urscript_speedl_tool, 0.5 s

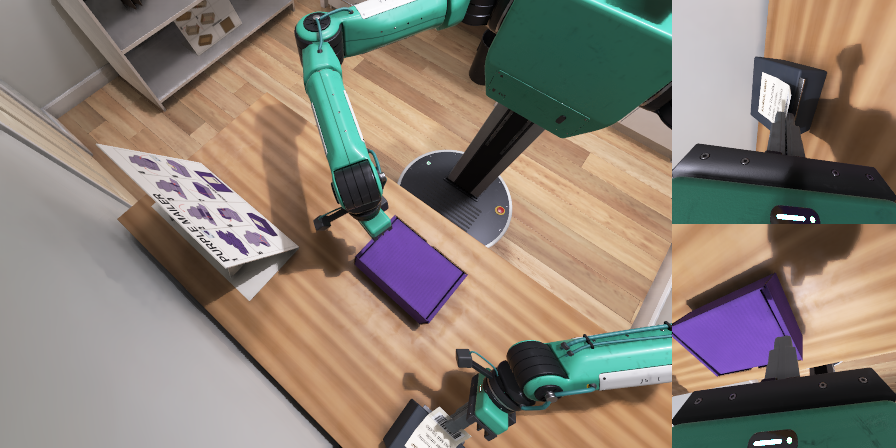R 79 666 238, 23 97 -3, -54 15 83, 0. L 227 700 -161, -48 70 -53, 47 72 52, 0. Base. Camera 1628, -1 94 35, 100 1 0

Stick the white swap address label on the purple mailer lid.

speedl(in_tool([0.000, 0.000, 0.000, 0.00, 0.00, 0.00]), a=5) # right
rq_move(255) # right
speedl(in_tool([0.001, -0.103, -0.083, 0.00, 0.00, 0.00]), a=5) # left
rq_move(255) # left
set_base([0.000, 0.000, 0.000])
